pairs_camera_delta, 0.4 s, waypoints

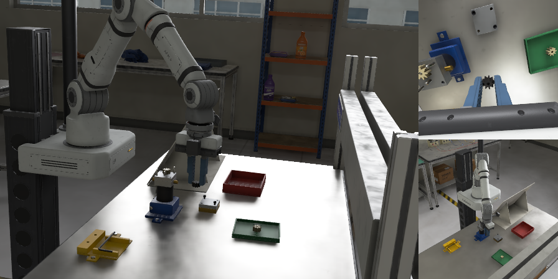R -32 104 1292, -5 97 25, 93 14 -33, 20. Base. Camera 1349, 5 -97 -25

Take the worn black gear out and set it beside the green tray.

position x=+29 y=+79 z=+1 rotation rx=-0.2 ry=+0.1 rz=-0.4 grip=-20
